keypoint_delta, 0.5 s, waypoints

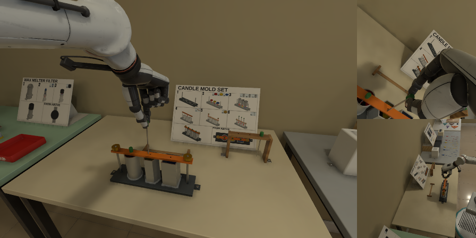R -103 234 470, 8 100 5, 22 -7 97, 0, tips 25 50 176, 29 78 178, 9 65 88, -15 61 79, -31 59 72. Base. Camera 495, -1 44 90, 100 2 0

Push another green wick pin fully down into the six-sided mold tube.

R495506500506499496508498505t503523492i499474488m500500500r500499500l501500500 B500500500
